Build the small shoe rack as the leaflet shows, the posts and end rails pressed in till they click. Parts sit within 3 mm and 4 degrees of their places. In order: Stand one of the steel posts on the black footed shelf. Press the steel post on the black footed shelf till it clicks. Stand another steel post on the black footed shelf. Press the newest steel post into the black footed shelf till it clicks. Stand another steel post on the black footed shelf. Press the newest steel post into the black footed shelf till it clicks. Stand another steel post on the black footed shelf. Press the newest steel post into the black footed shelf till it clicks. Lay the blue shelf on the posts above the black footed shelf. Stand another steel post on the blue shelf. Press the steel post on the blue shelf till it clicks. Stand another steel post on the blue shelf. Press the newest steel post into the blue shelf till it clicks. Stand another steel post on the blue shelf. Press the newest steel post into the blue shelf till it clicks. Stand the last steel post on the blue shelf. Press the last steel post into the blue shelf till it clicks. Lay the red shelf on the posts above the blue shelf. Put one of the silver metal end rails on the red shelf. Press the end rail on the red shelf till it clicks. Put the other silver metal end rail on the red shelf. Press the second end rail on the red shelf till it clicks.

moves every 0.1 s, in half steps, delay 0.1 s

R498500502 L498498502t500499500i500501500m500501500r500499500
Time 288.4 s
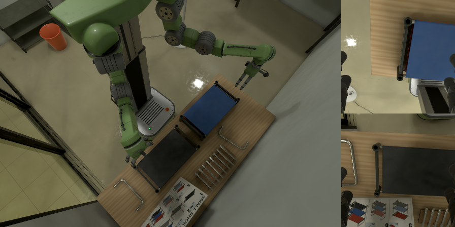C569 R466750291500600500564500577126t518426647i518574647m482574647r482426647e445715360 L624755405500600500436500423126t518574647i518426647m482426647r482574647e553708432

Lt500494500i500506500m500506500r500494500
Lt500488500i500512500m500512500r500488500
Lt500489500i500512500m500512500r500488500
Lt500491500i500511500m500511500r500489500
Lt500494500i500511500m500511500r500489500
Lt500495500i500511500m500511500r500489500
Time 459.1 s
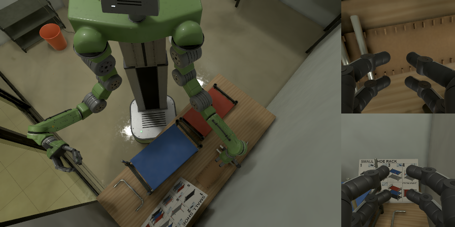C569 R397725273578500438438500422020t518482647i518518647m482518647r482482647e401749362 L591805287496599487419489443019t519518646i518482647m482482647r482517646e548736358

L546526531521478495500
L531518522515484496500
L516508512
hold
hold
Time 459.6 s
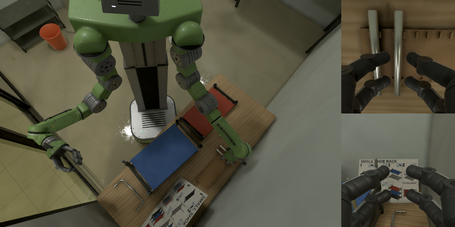C569 R397725272578500438438500422020t518482647i518518647m482518647r482482647e401749362 L600811293500600500428500431019t519518646i518482647m482482647r482517646e554734353

hold
hold
hold
L498500500
hold
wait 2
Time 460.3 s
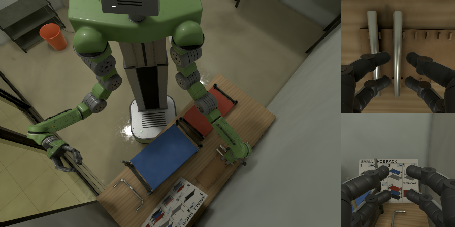C569 R397725272578500438438500422020t518482647i518518647m482518647r482482647e401749362 L600811292500600500428500431019t519518646i518482647m482482647r482517646e554734353

L499512504500498500500
L499526506
L499532506500498500500
L499528504
L499528504
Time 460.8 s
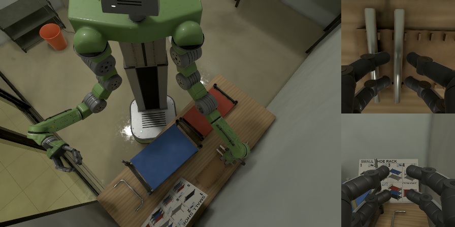C569 R397725273578500438438500422020t518482647i518518647m482518647r482482647e401749362 L600816293500600500429500430019t519518646i518482647m482482647r482517646e555735353

L500524502
L500512502
L497510504
Lt500496500i500504500m500504500r500496500
hold
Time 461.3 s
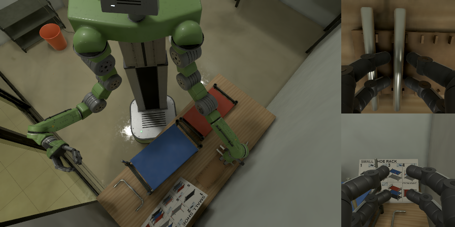C569 R396725273578500438438500422020t518482647i518518647m482518647r482482647e401749362 L600819293500600500429500430019t519518646i518483646m482482646r482517646e555735352

Lt500496500
Lt500496500i500504500m500504500r500496500
Lt500496501i500504501m500504501r500496501
Lt500498501i500499501m500500501
Lt500497498i500505498m500505498r500495498
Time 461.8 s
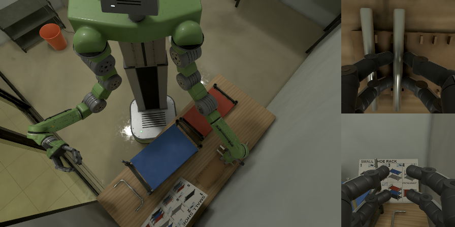C569 R396725273578500438438500422020t518482647i518518647m482518647r482482647e401749362 L600818293500600499429500430010t519513647i518487647m482487647r482513647e555735352

Lt500490495i500515493m500515493r500486493
Lt500484491i500525487m500524487r500477487
Lt500484492m500524488r500477488
L499492506
L497464506
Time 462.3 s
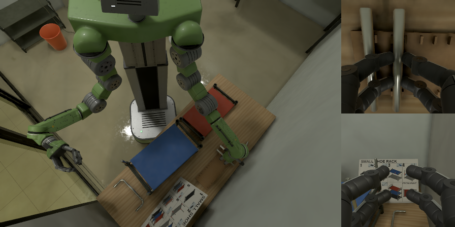C569 R396725273578500438438500422020t518482647i518518647m482518647r482482647e401749362 L600819293500600499429500430006t519511645i518488645m482488645r482511645e555736352

L494436503494504499500e485500524
L483420508482512500500e471512547
Re498502498 L476424515474518500500
L472440516469522502500
L470454516469524502500
